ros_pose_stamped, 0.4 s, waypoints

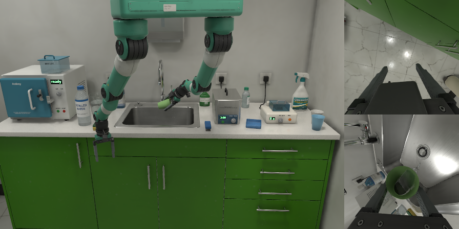R 583 -207 1001, 70 32 -64, -71 21 -67, 62. L 376 265 827, 0 0 -100, 0 -100 0, 80. Base. Camera -1056 568 1566, 84 -43 -33, -46 -89 -2
right_pose: {position: {x: 0.5829, y: -0.2074, z: 1.0006}, orientation: {x: -0.612, y: 0.666, z: -0.134, w: 0.404}}
right_gripper: {position: 0.0622}
left_pose: {position: {x: 0.3759, y: 0.2646, z: 0.8266}, orientation: {x: 1.000, y: 0.000, z: 0.000, w: 0.000}}
left_gripper: {position: 0.0800}
base: {forward: 0.0000, left: 0.0000, turn_left: 0.000}

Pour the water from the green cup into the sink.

right_pose: {position: {x: 0.5796, y: -0.2063, z: 1.0292}, orientation: {x: -0.406, y: 0.752, z: -0.049, w: 0.517}}
right_gripper: {position: 0.0601}
left_pose: {position: {x: 0.3761, y: 0.2645, z: 0.8266}, orientation: {x: 1.000, y: 0.000, z: 0.000, w: 0.000}}
